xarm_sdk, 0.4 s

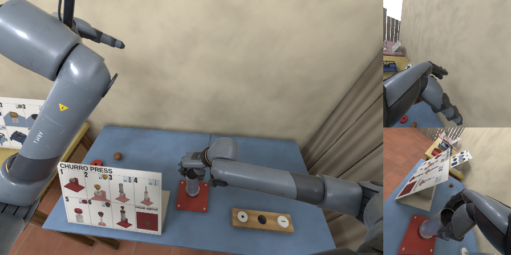R 449 -68 1036, -1 -1 -100, 56 83 -1, 43, tips 16 11 124, 26 71 124, 6 71 124, -13 41 58. L 599 130 1500, 74 -45 -50, -58 -80 -13, 96, tips 17 13 122, 29 -106 124, 6 -107 125, -18 -107 121. Base. Camera 128 -15 1658, 67 -11 -74, -17 -99 0
right.set_servo_cartesian([448.8, -68.2, 1035.8, -179.4, 0.0, 145.7])
right.set_gripper_position(383)
right.move_thumb(16.0, 11.5, 123.7)
right.move_index(25.8, 71.5, 124.5)
right.move_middle(5.6, 71.0, 124.4)
right.move_ring(-13.4, 41.2, 57.6)
left.set_servo_cartesian([598.6, 129.8, 1499.5, -165.7, -58.8, -48.2])
left.set_gripper_position(850)
left.move_thumb(16.8, 12.7, 121.9)
left.move_index(29.1, -105.9, 123.5)
left.move_middle(5.6, -106.9, 124.6)
left.move_ring(-18.0, -107.0, 121.0)
base.move(0.0, 0.0, 0.0)

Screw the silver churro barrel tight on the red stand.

right.set_servo_cartesian([452.6, -68.6, 1034.6, -179.7, 0.7, 92.8])
right.set_gripper_position(251)
right.move_thumb(19.6, 42.8, 117.6)
right.move_index(24.9, 56.5, 120.5)
right.move_middle(5.6, 56.9, 119.3)
right.move_ring(-13.3, 41.4, 57.1)
left.set_servo_cartesian([598.9, 131.2, 1499.3, -165.7, -58.9, -48.1])
